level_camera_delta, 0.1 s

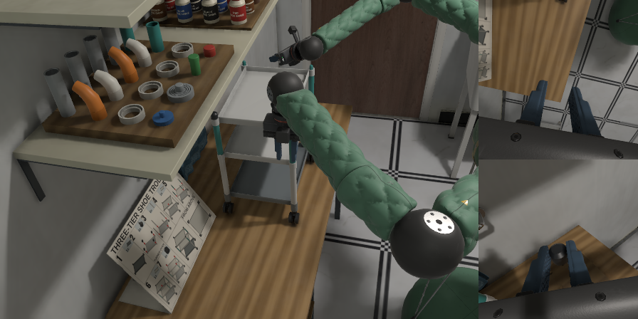R 53 913 1677, -62 46 63, 71 0 70, 22. L 47 820 959, -2 100 -1, 96 2 -29, 30. Base. Camera 1298, -6 65 76, 100 10 0

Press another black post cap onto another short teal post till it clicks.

R480451484500498500478 L500500500 B500500500
